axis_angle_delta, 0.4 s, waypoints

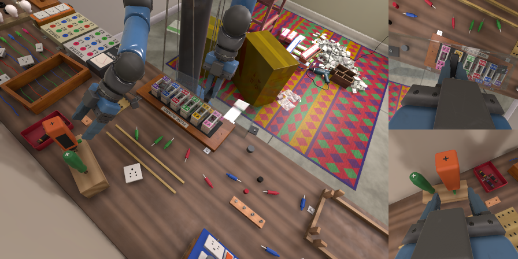R 742 -205 1020, 54 -54 -65, -71 -71 0, 68. L 532 144 1039, 33 -11 -94, -33 -94 -1, 18. Base. Camera 1002 107 1529, -53 1 -85, -16 98 11

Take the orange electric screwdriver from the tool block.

right position: -0.1 0.1 0.1; rotation: 0.47 -0.82 0.32 0.1
left position: -4.5 -7.7 -1.2; rotation: -0.04 0.03 -1.00 8.8; gripper: 0.0
base: 0.0 0.0 0.0
